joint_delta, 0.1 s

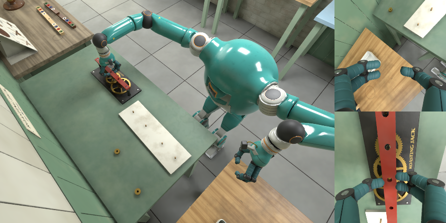R joints 94 94 -62 79 -80 93 5, 524 -497 79, 1 2 -100, -100 -10 -1, 20, tips 0 -20 129, 12 17 130, -12 17 130. L joints 105 120 -47 130 -73 75 -96, 433 339 232, 53 -8 -84, -67 -66 -35, 38, tips 0 28 130, 12 -27 130, -12 -27 130. Torso joints 379. Base. Camera 744 322 956, -31 -40 -86, -79 62 0

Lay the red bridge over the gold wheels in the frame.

R494502499506501493502485t500515492i500488494m500488494 L500501499500501499499501t500500500i500500500m500500500 B500500500
